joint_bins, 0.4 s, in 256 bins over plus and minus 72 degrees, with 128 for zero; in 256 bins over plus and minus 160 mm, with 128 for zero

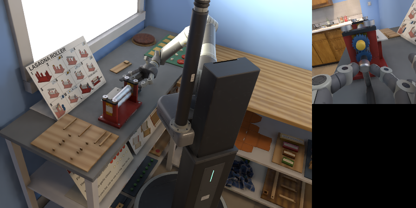R joints 33 69 38 96 -12 101 -67, 433 162 937, -64 75 -17, 76 60 -24, 19, tips 0 -22 175, 30 96 176, 0 20 178, -30 102 174. Torso joints 777. Base. Camera -829 659 1870, 71 -35 -62, -39 -92 8

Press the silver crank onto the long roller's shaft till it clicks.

128 128 128 126 127 130 127 59 128 121 128 128 138 123 128 137 128 128 135 123 128 128 128 128
